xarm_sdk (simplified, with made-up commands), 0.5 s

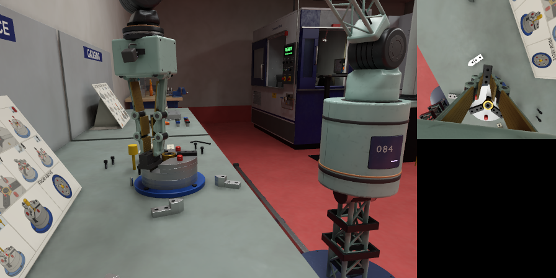R 309 -790 147, 1 1 -100, -50 -87 -2, 22. Camera 977 -755 307, -96 15 -22, 15 99 -1
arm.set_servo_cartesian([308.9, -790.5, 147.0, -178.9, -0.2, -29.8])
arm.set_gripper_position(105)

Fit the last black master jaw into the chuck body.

arm.set_servo_cartesian([287.7, -803.3, 122.0, -179.6, 0.0, -29.8])
arm.set_gripper_position(58)
